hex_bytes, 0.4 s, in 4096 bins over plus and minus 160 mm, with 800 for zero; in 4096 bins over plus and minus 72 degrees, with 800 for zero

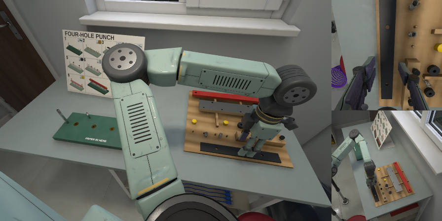R 270 437 253, 0 100 -1, 17 1 99, 48. Base. Camera 504, 0 73 69, 100 0 0

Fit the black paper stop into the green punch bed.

7FF8018C1800800800991800800800
